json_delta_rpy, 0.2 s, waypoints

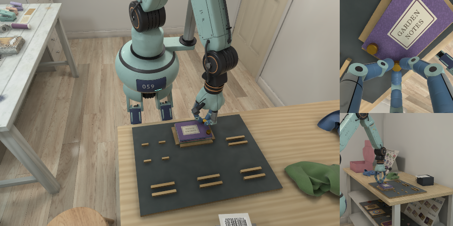R 379 156 57, -1 0 -100, -99 -16 1, 12, tips 0 -13 146, 12 7 146, -12 7 147. Base. Camera 848 -93 615, -68 16 -72, 19 98 4

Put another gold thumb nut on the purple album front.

{"arm": {"position": {"x": 0.1, "y": 0.1, "z": 0.9}, "rotation": {"roll": -0.1, "pitch": -0.5, "yaw": -25.8}, "grip": 0.00, "thumb": {"thumb_x": 0.0, "thumb_y": 5.6, "thumb_z": -2.8}, "index": {"index_x": -9.0, "index_y": -4.0, "index_z": -5.0}, "middle": {"middle_x": 8.3, "middle_y": -4.1, "middle_z": -4.1}}, "base": {"forward": 0.6, "left": 0.7, "turn_left": 0.0}}
